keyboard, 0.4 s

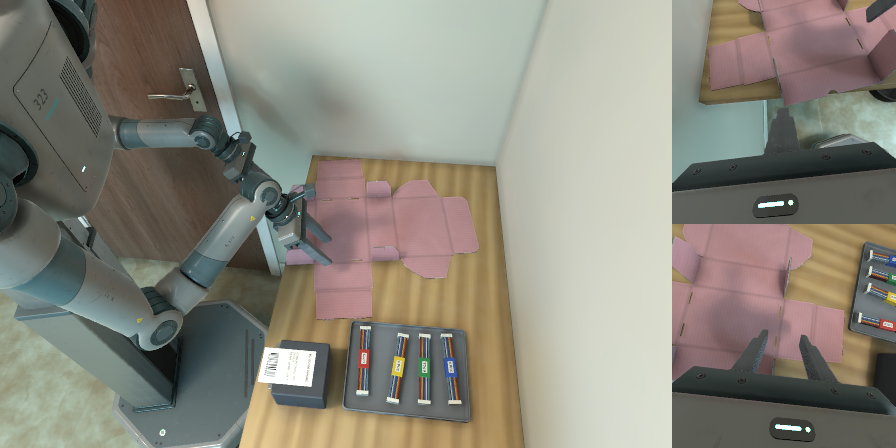R -74 934 655, 48 88 1, 2 0 -100, 59. L -224 965 894, 59 81 -7, -9 -2 -100, 0. Base. Camera 1794, -4 78 62, 100 5 0

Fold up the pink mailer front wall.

R> d38 f33 w7 l3 z69 L> d10 f48 s69 k1 e5 l12
